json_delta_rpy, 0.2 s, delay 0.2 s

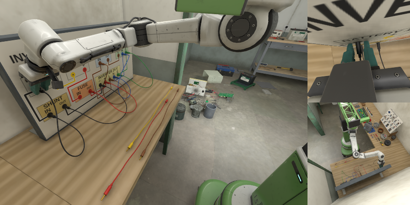R 947 229 246, 57 0 -82, 0 -100 1, 24. Base. Camera 388 475 518, 31 -76 -57, -91 -41 5

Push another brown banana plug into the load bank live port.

{"arm": {"position": {"x": -12.4, "y": -1.2, "z": 15.5}, "rotation": {"roll": 0.0, "pitch": 0.1, "yaw": 1.8}}}
